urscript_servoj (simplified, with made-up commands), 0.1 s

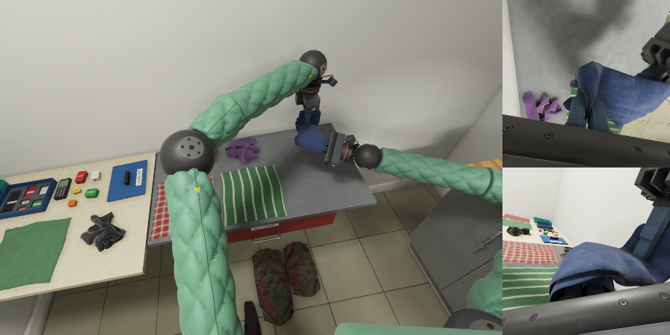R joints 77 69 -76 124 45 0 -169, 745 -188 990, 58 81 6, 68 -53 50, 4. L joints 119 0 -108 66 -57 87 -40, 827 -219 1028, -2 1 -100, -98 19 2, 6. Torso joints 453. Base. Camera 145 148 1645, 64 -13 -75, -28 -96 -7
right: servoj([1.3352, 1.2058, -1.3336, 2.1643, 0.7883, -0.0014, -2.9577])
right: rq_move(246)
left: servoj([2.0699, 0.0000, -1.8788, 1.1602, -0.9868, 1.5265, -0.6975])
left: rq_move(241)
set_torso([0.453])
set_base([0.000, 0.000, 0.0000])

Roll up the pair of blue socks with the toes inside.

right: servoj([1.3460, 1.2067, -1.3443, 2.1641, 0.6866, 0.0010, -3.0320])
right: rq_move(255)
left: servoj([2.0668, 0.0004, -1.8707, 1.1628, -0.9833, 1.5388, -0.7269])
left: rq_move(245)
set_base([0.000, 0.000, -0.0001])
